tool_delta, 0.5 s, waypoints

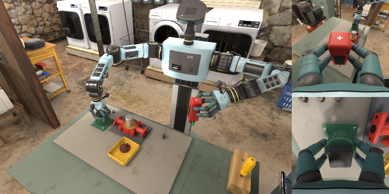R -287 699 737, 0 100 -1, 86 0 -51, 59, tips 18 -38 131, 19 37 131, -19 37 131, -19 -37 131. L 211 470 543, -90 44 2, 3 1 100, 35, tips 18 24 130, 19 -27 131, -19 -27 131, -19 24 131. Base. Camera 766, -1 60 80, 100 2 0

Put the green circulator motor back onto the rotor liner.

R499500467500500500482t500534489i500450478m500451479r500551477 L501500500500500500485t500470486i501547472m501546473r501456473 B500500500
